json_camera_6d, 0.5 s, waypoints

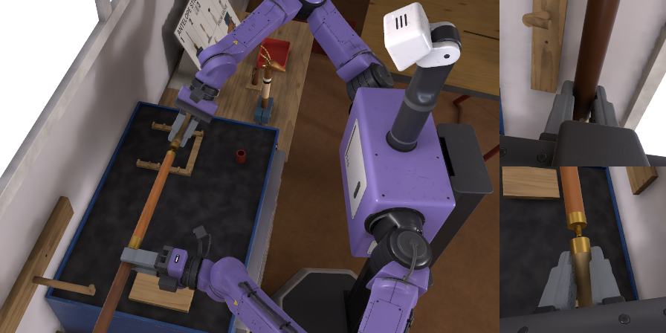R -177 -69 1291, -49 84 23, -87 -43 -24, 20. L -252 193 1100, -98 -19 9, 4 -60 -80, 22. Base. Camera 1237, 6 -60 -80
{"right": {"position": [-0.177, -0.069, 1.291], "rotation": [0.106, 0.315, -0.943, -0.868, -0.434, -0.242], "gripper": 0.020}, "left": {"position": [-0.252, 0.193, 1.100], "rotation": [-0.207, 0.781, -0.589, 0.039, -0.595, -0.803], "gripper": 0.022}, "base": [0.000, 0.000, 0.000]}

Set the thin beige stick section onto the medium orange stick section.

{"right": {"position": [-0.178, -0.063, 1.286], "rotation": [0.106, 0.317, -0.943, -0.868, -0.434, -0.243], "gripper": 0.000}, "left": {"position": [-0.252, 0.192, 1.099], "rotation": [-0.207, 0.776, -0.596, 0.045, -0.601, -0.798], "gripper": 0.000}, "base": [0.000, 0.000, 0.000]}
